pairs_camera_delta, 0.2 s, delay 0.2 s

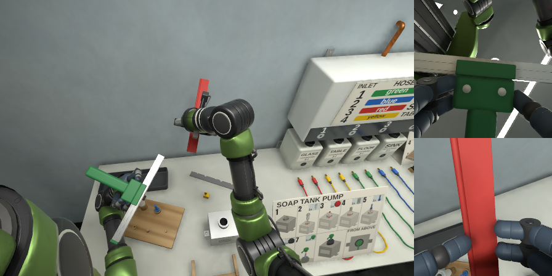R -35 -32 649, -9 10 99, 98 17 7, 20, tips 0 -19 130, 12 18 131, -12 18 131. L -217 151 568, 52 -10 -85, 40 -85 35, 53, tips 0 36 145, 12 -34 146, -12 -34 146. Base. Camera 1689, 0 -68 -73

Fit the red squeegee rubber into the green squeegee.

R: position x=-49 y=+2 z=-12 rotation rx=-11.5 ry=-4.0 rz=+13.2 grip=-15 thumb thumb_x=+0 thumb_y=+8 thumb_z=-4 index index_x=+0 index_y=-6 index_z=-2 middle middle_x=+0 middle_y=-6 middle_z=-2 | L: position x=+1 y=+2 z=-1 rotation rx=+1.7 ry=-1.0 rz=-0.2 grip=-15 thumb thumb_x=+0 thumb_y=-35 thumb_z=-11 index index_x=+0 index_y=+28 index_z=-9 middle middle_x=+0 middle_y=+29 middle_z=-9 | base forward=+0 left=+0 turn_left=+0.0
